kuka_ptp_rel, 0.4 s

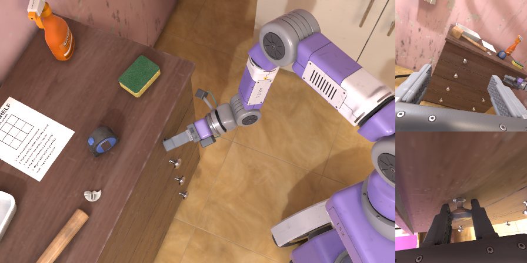R joints 74 67 9 95 113 57 60, 409 -507 46, 93 -6 -35, -35 -36 -86, 34. L joints 42 36 -2 118 79 68 30, 443 245 284, 63 -76 -17, -71 -65 27, 94. Torso joints 216. Camera 463 -35 1230, -10 -37 -92, -93 37 -4

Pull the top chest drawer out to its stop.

R: PTP_REL {A1 1.29, A2 -0.76, A3 -0.30, A4 4.57, A5 0.80, A6 2.21, A7 -3.71}
R: GRIP(0.0)
L: PTP_REL {A1 0.25, A2 -0.06, A3 -0.11, A4 0.02, A5 -0.23, A6 0.34, A7 -0.04}
